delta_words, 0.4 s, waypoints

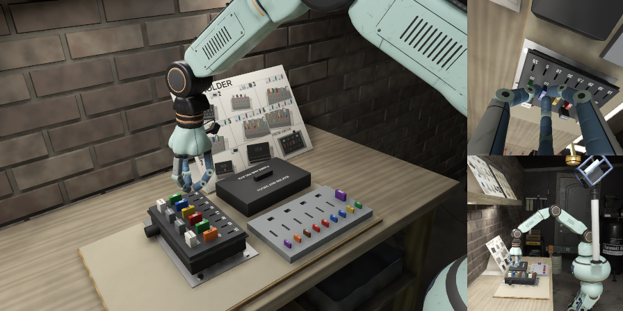R -128 437 745, -10 99 -3, 43 1 -90, 12, tips 0 -15 145, 10 8 145, -10 8 145. Base. Camera 555, -3 44 90, 100 6 0

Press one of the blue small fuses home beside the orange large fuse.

R right 112 up 1 near 18 cw 27 tipright 2 open 6t500498501i504501502m497500501 B500500500
